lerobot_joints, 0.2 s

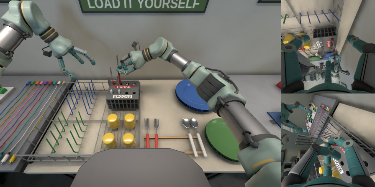R joints 77 10 -65 56 -84 71 -78, 633 115 975, 1 89 -46, 0 -46 -89, 14, tips 0 25 109, 10 4 145, -9 3 145. L joints 87 44 -61 70 -123 122 13, 594 279 1009, 8 -42 -90, 90 42 -11, 109, tips 0 63 146, 54 -31 147, -54 -31 146. Torso joints 294. Base. Head 0 46. Camera 108 2 1330, 69 0 -72, 0 -100 0
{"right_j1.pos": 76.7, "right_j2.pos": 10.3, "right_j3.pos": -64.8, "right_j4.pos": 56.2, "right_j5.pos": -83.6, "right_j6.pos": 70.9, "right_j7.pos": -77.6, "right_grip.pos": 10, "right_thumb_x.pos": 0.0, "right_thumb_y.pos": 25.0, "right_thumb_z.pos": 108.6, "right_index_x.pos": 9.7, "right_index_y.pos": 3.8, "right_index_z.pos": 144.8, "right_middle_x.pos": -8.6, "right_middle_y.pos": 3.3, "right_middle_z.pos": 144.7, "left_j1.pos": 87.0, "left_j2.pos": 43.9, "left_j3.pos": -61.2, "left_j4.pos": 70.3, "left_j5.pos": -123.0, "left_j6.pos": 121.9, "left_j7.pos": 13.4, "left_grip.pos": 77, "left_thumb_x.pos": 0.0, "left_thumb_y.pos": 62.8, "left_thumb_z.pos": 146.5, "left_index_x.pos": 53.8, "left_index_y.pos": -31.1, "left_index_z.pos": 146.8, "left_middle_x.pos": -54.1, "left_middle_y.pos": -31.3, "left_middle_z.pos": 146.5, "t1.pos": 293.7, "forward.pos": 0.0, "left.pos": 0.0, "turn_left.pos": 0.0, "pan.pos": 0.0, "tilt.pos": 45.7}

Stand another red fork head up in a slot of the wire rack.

{"right_j1.pos": 74.4, "right_j2.pos": 9.8, "right_j3.pos": -65.5, "right_j4.pos": 55.0, "right_j5.pos": -84.0, "right_j6.pos": 69.7, "right_j7.pos": -79.9, "right_grip.pos": 0, "right_thumb_x.pos": 0.0, "right_thumb_y.pos": 24.9, "right_thumb_z.pos": 108.7, "right_index_x.pos": 4.9, "right_index_y.pos": 3.3, "right_index_z.pos": 142.7, "right_middle_x.pos": -4.1, "right_middle_y.pos": 2.4, "right_middle_z.pos": 142.6, "left_j1.pos": 87.0, "left_j2.pos": 43.9, "left_j3.pos": -61.2, "left_j4.pos": 70.3, "left_j5.pos": -123.0, "left_j6.pos": 121.9, "left_j7.pos": 13.4, "left_grip.pos": 77, "left_thumb_x.pos": 0.0, "left_thumb_y.pos": 62.7, "left_thumb_z.pos": 146.4, "left_index_x.pos": 53.4, "left_index_y.pos": -30.7, "left_index_z.pos": 146.8, "left_middle_x.pos": -54.4, "left_middle_y.pos": -31.7, "left_middle_z.pos": 146.5, "t1.pos": 293.7, "forward.pos": 0.0, "left.pos": 0.1, "turn_left.pos": 0.0, "pan.pos": 0.0, "tilt.pos": 45.7}
